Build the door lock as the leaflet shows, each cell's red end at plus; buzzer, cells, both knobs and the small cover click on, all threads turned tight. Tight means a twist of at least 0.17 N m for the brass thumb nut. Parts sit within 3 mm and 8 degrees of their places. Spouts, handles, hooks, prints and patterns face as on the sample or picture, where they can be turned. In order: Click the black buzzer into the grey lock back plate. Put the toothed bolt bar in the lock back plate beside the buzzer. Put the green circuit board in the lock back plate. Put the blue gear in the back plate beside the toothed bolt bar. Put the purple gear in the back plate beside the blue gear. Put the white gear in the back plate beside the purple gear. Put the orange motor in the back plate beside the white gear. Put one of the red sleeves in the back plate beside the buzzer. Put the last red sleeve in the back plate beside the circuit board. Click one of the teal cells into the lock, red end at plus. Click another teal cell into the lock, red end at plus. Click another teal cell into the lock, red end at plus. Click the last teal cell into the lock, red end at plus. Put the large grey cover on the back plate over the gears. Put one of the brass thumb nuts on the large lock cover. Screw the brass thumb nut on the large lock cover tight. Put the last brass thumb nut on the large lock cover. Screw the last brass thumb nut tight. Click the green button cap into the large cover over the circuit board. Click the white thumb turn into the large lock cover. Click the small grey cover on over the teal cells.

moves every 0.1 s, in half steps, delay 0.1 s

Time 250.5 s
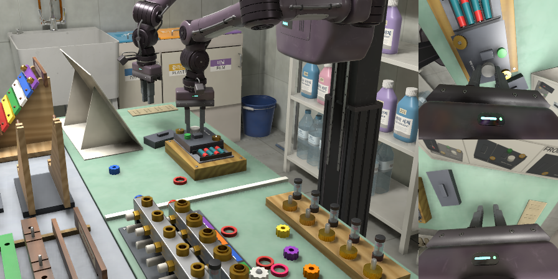C521 R448628666500600500435500576023e487526721 L489634612500600500400500491029e530536558

hold
hold
hold
hold
hold
hold
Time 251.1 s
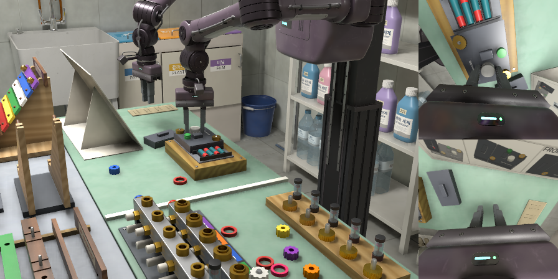C521 R448628666500600499435500576023e487526721 L489635612500600500400500491035e530536558

L502490499
R504500498 L502480499
R506500490 L506472495e502478499
R512498479 L513468485e506464490
R527498450 L528478460e517466470
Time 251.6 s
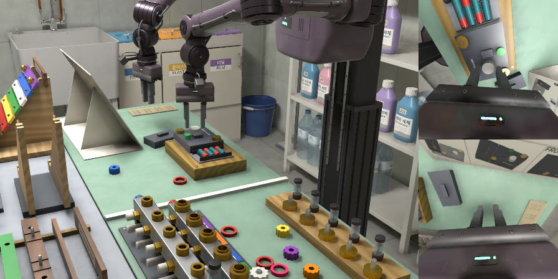C521 R449628665500600499435500576023e487526720 L489630612500600500400500491035e531533558

R540502421500500500506 L545492437e533474443
R549516402 L559500415
R548530396 L568500404
R542546412 L570500401
R534554435 L570498401e578490421
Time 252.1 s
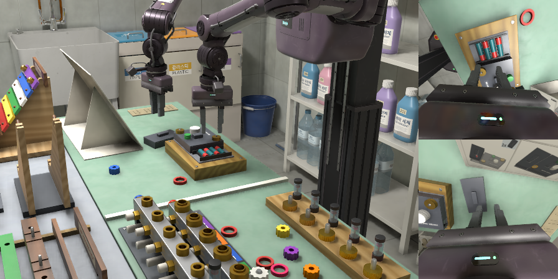C521 R459633641500600500435500576029e482528706 L503628591499600500400499491035e542527540

R519540465 L569498403e584488429
R509520487 L570500405e591496435
L570500405e597498443
L569498403
L568500401
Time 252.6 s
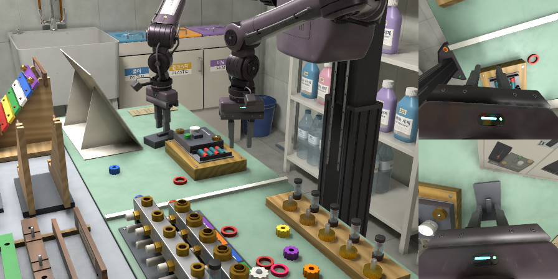C521 R463641634500600500435500576029e480533696 L522628564499600500400499491035e567525520

L568500401
L568500404e621530476
L564500410
L550498432
L534498455
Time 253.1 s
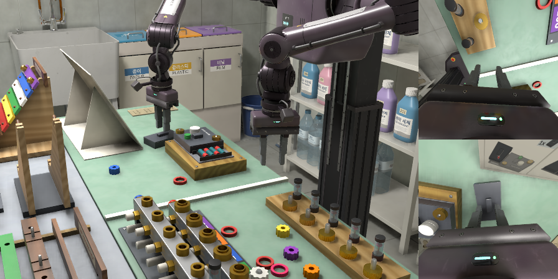C521 R463641634500600500435500576029e480533697 L540628538499600500400499491035e601531512

L516500477
L504498494
hold
hold
hold
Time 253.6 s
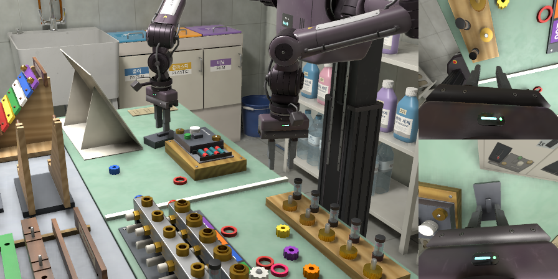C521 R463641634500600500435500576029e480533697 L542628533500600500400500491035e609533513

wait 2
R500500504 L500498504
hold
R500500504 L500498504
hold
L502500504
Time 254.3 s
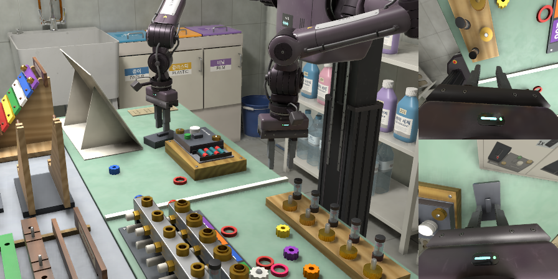C521 R463641635500600500435500576029e480533697 L542628534500600500400500491035e608533513

hold
R501500502
R501504502
R501512502500498500500
R501520502
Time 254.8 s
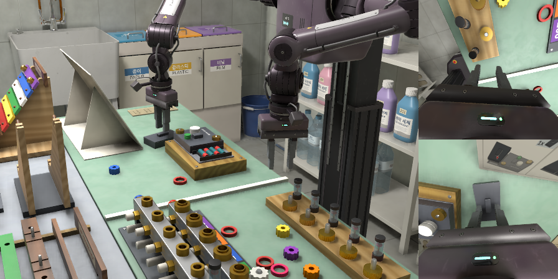C521 R462641635500600500435500576029e480533697 L542628534500600500400500491035e608533513

R502520504
R502514504
R501508502
hold
hold
